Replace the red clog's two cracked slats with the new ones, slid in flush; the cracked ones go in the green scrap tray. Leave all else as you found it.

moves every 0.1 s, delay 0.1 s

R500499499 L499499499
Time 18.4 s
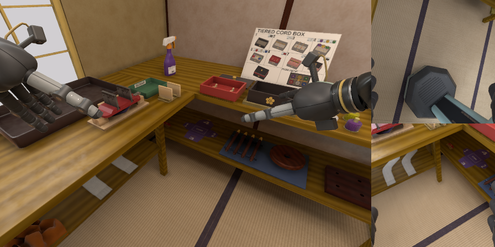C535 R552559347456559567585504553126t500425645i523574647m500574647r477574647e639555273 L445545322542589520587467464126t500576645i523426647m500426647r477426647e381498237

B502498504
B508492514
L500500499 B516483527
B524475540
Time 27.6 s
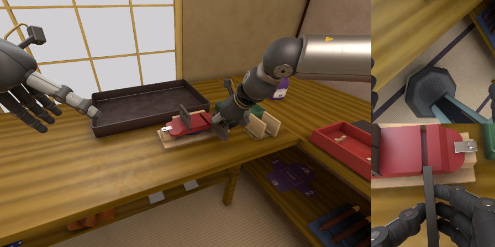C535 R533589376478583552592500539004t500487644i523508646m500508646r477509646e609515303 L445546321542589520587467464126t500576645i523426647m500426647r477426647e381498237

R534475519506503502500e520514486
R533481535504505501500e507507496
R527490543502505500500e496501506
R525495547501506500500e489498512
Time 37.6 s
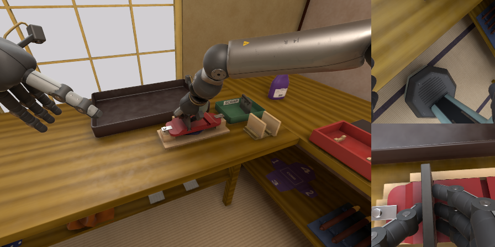C535 R501592392477580556592500539004t500485644i523507646m500507646r477507646e581512318 L445545321542589520587467464126t500576645i523426647m500426647r477426647e381497237

R507499483490500496500e499502501
R509499477493500497500i500488495m500488495e504500499
R511500475496500498500t500521490
R511500474
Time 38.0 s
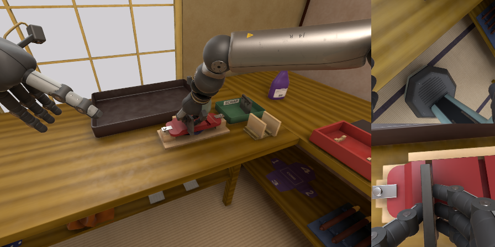C535 R504592384480586547592500539004t500485644i523506646m500507646r477507646e582513318 L445545321542589520587467464126t500576645i523426647m500426647r477426647e382498237

R511500475
R511500475
R511498475501500501500
R517493475505500502500e527504488
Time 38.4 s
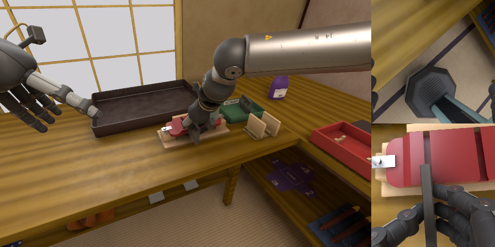C535 R509592373481586546592500539004t500485644i523507647m500507647r477507646e589511314 L445546321542589520587467464126t500576645i523426647m500426647r477426647e381498237

R524486478508500503500
R531479496508502504500
R535475516506504503500
R533480531504504501500i500487494r500489495
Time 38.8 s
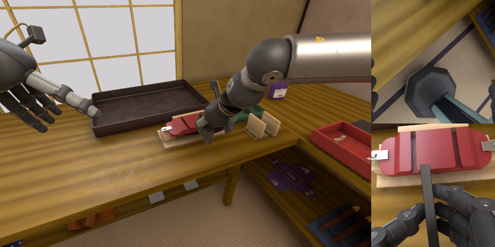C535 R520585369477580556593500537004t500485644i523507647m500507647r477507646e603513307 L445545321542589520587467464126t500576645i523426647m500426647r477426647e381498237

R529487541502505501500e509510499
R526494545501506500500e501509506
R525498547501506500500e494506509
R523498547501506500500e490504511
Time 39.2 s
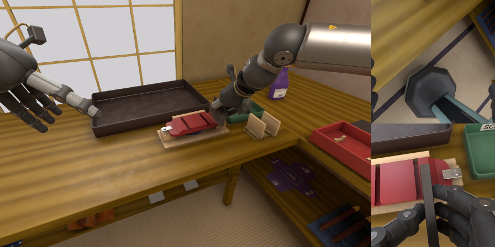C535 R533581387481578560596500530004t500485644i523506647m500507647r477507646e608517304 L445546321542589520587467464126t500576645i523426647m500426647r477426647e381498237

R523498547501506500500
R523498547501506500500
R523499547501506500500
R522504545501505500500
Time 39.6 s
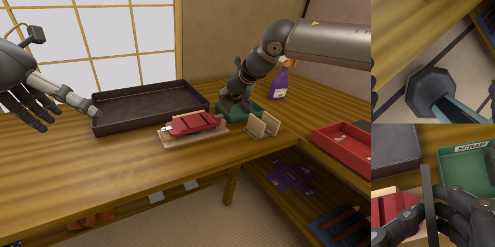C535 R543581409487578561598500521004t500485644i523506647m500507647r477507646e604518309 L445545321542589520587467464126t500576645i523426647m500426647r477426647e381497237

R521510540501504500500e482511518
R518518532e486515517
R515524526501502500500e488516516
R511521517e493514511
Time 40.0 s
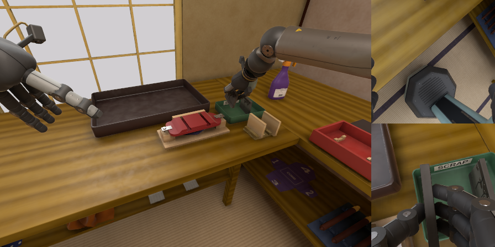C535 R552587426490578562599500516004t500485644i523506647m500507647r477507646e597521315 L445545321542589520587467464126t500576645i523426647m500426647r477426647e381497237

R507517510
R503508504
hold
hold
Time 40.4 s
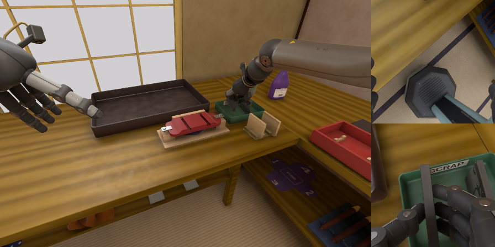C535 R555593430490577562599500515004t500485644i523506647m500507647r477507646e595525318 L445545321542589520587467464126t500576645i523426647m500426647r477426647e381497237

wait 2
R500499499
R501503499500500498500t500520490i500486493
R501510500499500495500
R501517501498500493500
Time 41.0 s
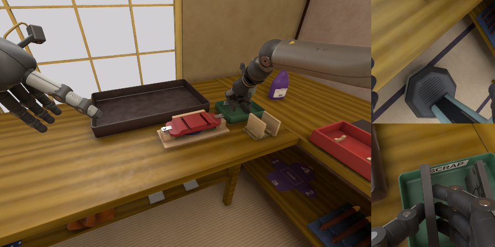C535 R555594430491578563599499515004t500485644i523506646m500507647r477507646e595525319 L445545321542589520587467464126t500576645i523426647m500426647r477426647e381497237

R502522501498500491500
R502519500499500493500
R501513499
R501508499500500499500
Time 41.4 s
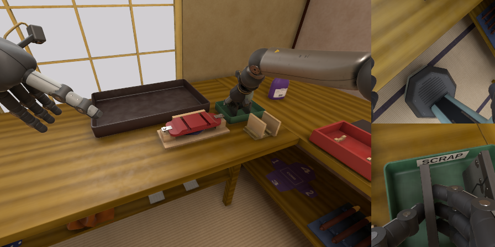C535 R556603431500580560598489515004t500485644i523506646m500507647r477507646e589527322 L445545321542589520587467464126t500576645i523426647m500426647r477426647e381497237

R501506498
hold
hold
hold
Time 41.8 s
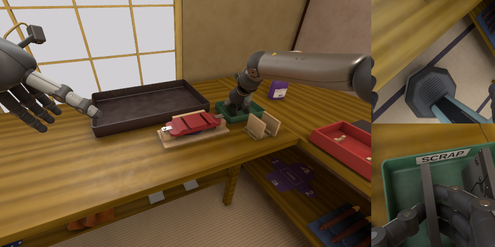C535 R556604432500580560598488516003t500486644i523507647m500507647r477507646e588527323 L445545321542589520587467464126t500576645i523426647m500426647r477426647e381497237

hold
Rt500519492i500485492
hold
hold
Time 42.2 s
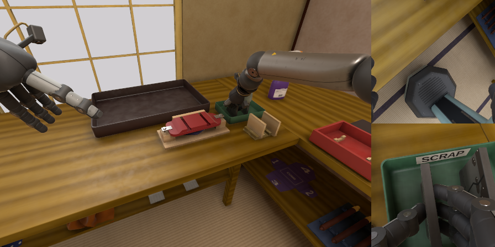C535 R556604432500580560598488516003t500486644i523507647m500507647r477507646e588527323 L445545321542589520587467464126t500576645i523426647m500426647r477426647e381497237

hold
hold
hold
hold
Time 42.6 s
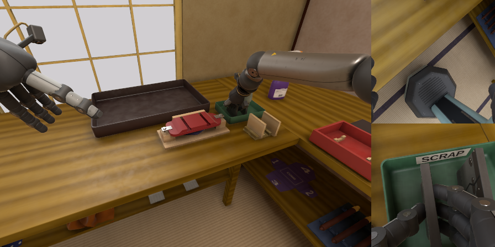C535 R556604431500580560598488516004t500485644i523507647m500507647r477507646e588527323 L445545321542589520587467464126t500576645i523426647m500426647r477426647e381497237

hold
hold
hold
hold
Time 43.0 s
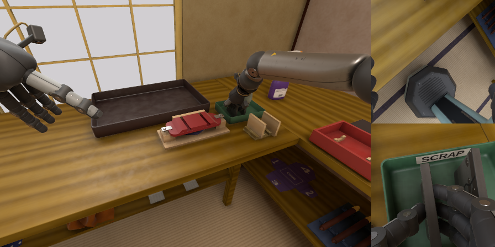C535 R556604431500580560598488516004t500485644i523507647m500507647r477507646e588527323 L445545321542589520587467464126t500576645i523426647m500426647r477426647e381497237

R500500499t500517493i500486493m500489495r500490496
R500499499t500508497i500493497m500495498r500496498
R500498499t500500499i500501500m500501500r500500501
Rt500499500r500501500
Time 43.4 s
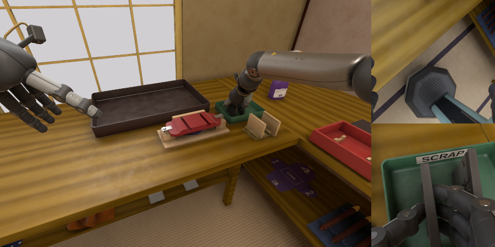C535 R556604431500580560598488516004t500485644i523507647m500507647r477507646e588527323 L445545321542589520587467464126t500576645i523426647m500426647r477426647e381497237

R500498499i500501500m500501500
R500497498t500499500i500501500r500501499
R499495498t500499500i500502500m500502500r500502500
R500493498t500494500i500506500m500506500r500507500
